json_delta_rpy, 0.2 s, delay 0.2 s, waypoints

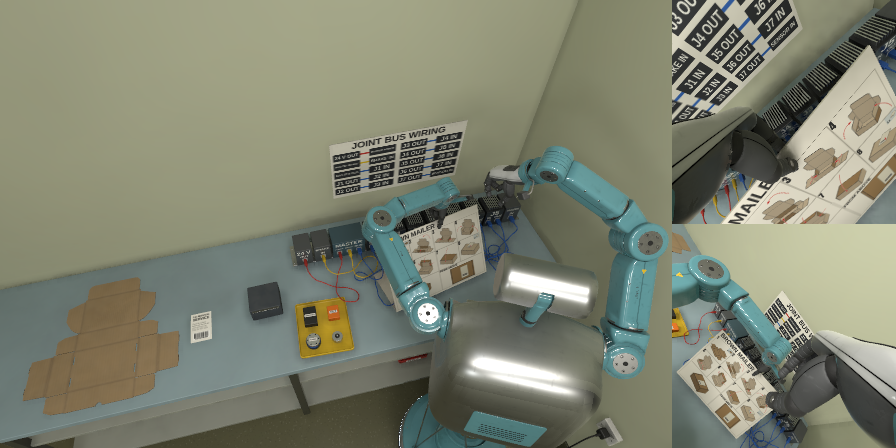R 364 107 597, 0 0 -100, 67 75 0, 14, tips 15 26 124, 15 67 126, 7 43 74. L 524 234 251, -30 -18 -94, -81 -46 35, 0, tips 16 -39 124, 17 -50 125, 6 -45 63. Base. Camera -516 299 1492, 60 19 -78, 25 -97 -5

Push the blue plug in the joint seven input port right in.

{"right": {"position": {"x": -0.2, "y": -0.3, "z": -0.3}, "rotation": {"roll": -0.1, "pitch": -0.2, "yaw": -0.3}, "thumb": {"thumb_x": 0.0, "thumb_y": -0.1, "thumb_z": -0.3}, "index": {"index_x": -0.2, "index_y": -0.4, "index_z": -0.1}, "middle": {"middle_x": -0.4, "middle_y": 0.3, "middle_z": -0.6}}, "left": {"position": {"x": 2.7, "y": 1.8, "z": -1.9}, "rotation": {"roll": 0.3, "pitch": -0.1, "yaw": -0.3}, "thumb": {"thumb_x": 3.1, "thumb_y": -28.9, "thumb_z": -14.1}, "index": {"index_x": 6.1, "index_y": 27.8, "index_z": -15.8}, "middle": {"middle_x": 0.0, "middle_y": -0.1, "middle_z": -0.1}}, "base": {"forward": 0.3, "left": 0.0, "turn_left": 0.0}}
